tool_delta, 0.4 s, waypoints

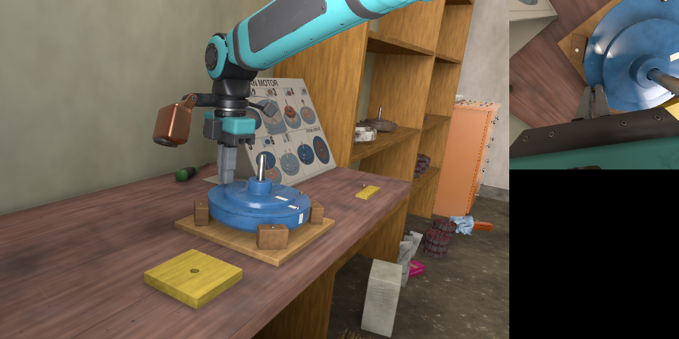R -41 218 751, 0 100 0, 60 0 -80, 7. Camera 297, 2 26 97, 100 -7 0

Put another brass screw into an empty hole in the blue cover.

R501500504500500552493
